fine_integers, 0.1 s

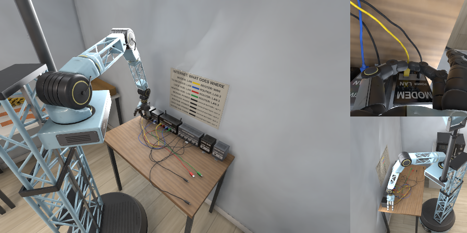R 368 618 38, -4 5 -100, -63 77 6, 0, tips 0 -14 159, 30 101 173, 0 8 160, -30 102 173. Base. Camera 322 -640 881, 22 81 -55, 97 -23 5
36788,61753,3772,10522,-29353,-873,0,0,-1365,15863,3034,10111,17306,0,790,16035,-3034,10172,17264,0,0,0

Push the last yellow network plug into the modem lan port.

37346,61997,3749,11099,-29275,-2177,0,0,-834,15518,3034,9511,17606,0,-1,15548,-3034,9576,17572,1,0,-1
